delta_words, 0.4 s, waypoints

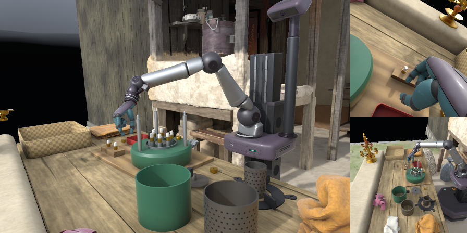R -216 252 1001, 17 97 -18, -76 1 -65, 13, tips 14 27 124, 15 67 126, 7 43 72, -10 41 63, -22 40 58. Base. Camera 347, -1 19 98, 100 4 0

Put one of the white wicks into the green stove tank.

R left 39 down 6 near 56 tipaway 10 cw 2 tipleft 10t500500500i499500500m499500502r500500502l501499501 B500500500
